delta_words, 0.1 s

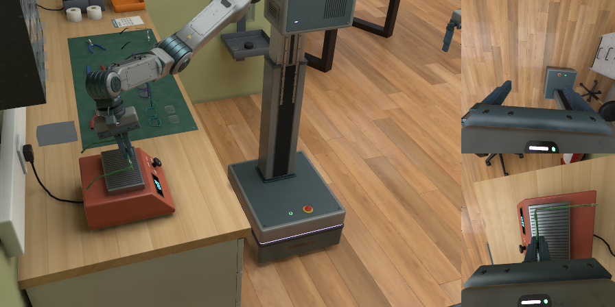R -273 829 1059, 19 98 -8, -94 16 -30, 4. L 785 720 1526, 0 100 0, -95 0 -31, 110. Camera 1004, 1 62 79, 100 -1 0

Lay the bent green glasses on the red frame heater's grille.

R right 1 close 4 L right 0 tipaway 0
